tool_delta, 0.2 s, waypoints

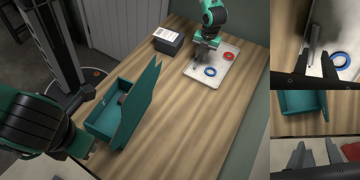R -127 465 182, 13 97 22, 89 -1 -46, 41. L 309 670 692, -1 100 -1, 87 1 -49, 26. Base. Camera 1502, -1 81 59, 100 1 0

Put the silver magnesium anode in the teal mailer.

R500500500 L503500520499500501500 B500500500
